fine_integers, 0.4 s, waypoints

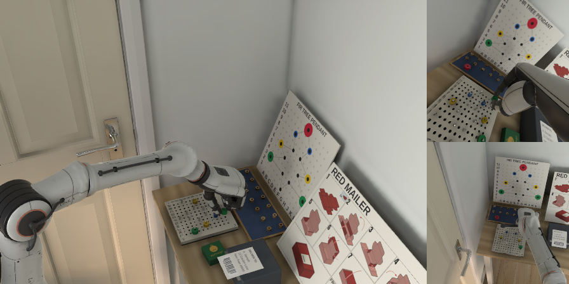R 649 -131 66, 3 3 -100, 86 -51 1, 3, tips 20 49 177, 22 85 179, 9 62 98, -14 58 86, -31 57 78. Base. Camera -246 -789 1169, 63 48 -61, 60 -80 -2
64854,-13130,6643,-27216,-15535,-604,347,2049,4880,17726,2203,8507,17850,910,6206,9776,-1418,5802,8623,-3078,5736,7824,0,0,0

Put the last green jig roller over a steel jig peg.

63603,-3546,6606,-24917,-18758,-660,0,2175,5681,17536,2248,7992,17707,853,6194,9811,-1430,5820,8588,-3023,5738,7824,-6,2,0
